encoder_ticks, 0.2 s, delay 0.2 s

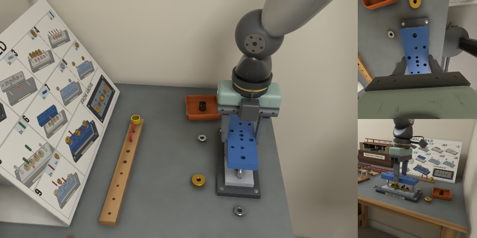R joints 30 29 9 116 -7 36 74, 464 -174 78, 1 0 -100, -100 0 -1, 56. Torso joints 557. Base. Camera 546 321 532, 7 -76 -64, -100 -9 0
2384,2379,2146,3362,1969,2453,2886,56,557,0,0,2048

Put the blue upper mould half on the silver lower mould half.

2384,2381,2145,3362,1969,2451,2885,46,557,0,0,2048
